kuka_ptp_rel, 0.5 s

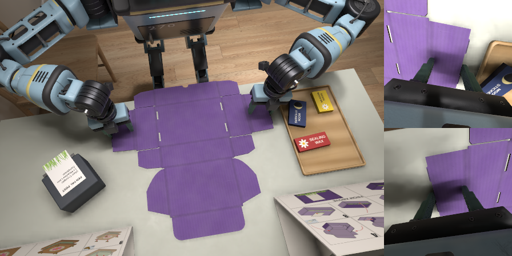R joints 117 58 -86 123 89 -88 60, 435 -237 19, -1 7 -100, -10 99 7, 61. L joints 117 58 -86 123 89 -87 59, 438 236 19, -1 -8 -100, 10 99 -8, 61. Torso joints 309. Base. Camera 820 -48 784, -42 5 -91, 16 99 -2

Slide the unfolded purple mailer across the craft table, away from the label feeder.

R: PTP_REL {A1 0.71, A2 -0.22, A3 0.91, A4 -0.13, A5 1.40, A6 -0.85, A7 0.06}
R: GRIP(59.5)
L: PTP_REL {A1 0.74, A2 -0.19, A3 0.78, A4 -0.05, A5 1.07, A6 -0.97, A7 0.18}
L: GRIP(59.5)
